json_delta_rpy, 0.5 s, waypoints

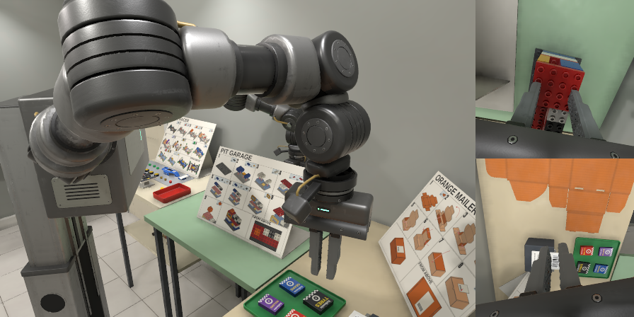R 479 -471 336, -1 0 -100, -83 56 0, 12. L 659 278 120, 0 -1 -100, 80 60 0, 38. Base. Camera 318 -863 652, 9 94 -33, 99 -11 -4

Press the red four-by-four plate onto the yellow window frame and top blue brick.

{"right": {"position": {"x": 0.1, "y": 0.0, "z": -0.1}}, "left": {"position": {"x": 0.5, "y": 0.3, "z": -11.5}}, "base": {"forward": 0.1, "left": 0.0, "turn_left": 0.0}}
